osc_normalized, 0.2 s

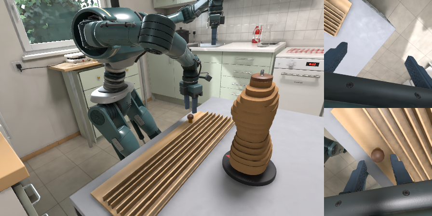R 379 -88 79, 0 0 -100, 69 -73 0, 46. L 463 176 343, 0 0 -100, 0 100 0, 110. Base. Camera 489 -838 433, -29 86 -41, 96 28 -8

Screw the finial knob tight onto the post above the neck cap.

[-0.004, 0.000, -0.025, 0.000, 0.000, 0.000, 0.17, 0.000, 0.000, 0.000, 0.000, 0.000, 0.000, -1.00, 0.000, 0.000, 0.000]
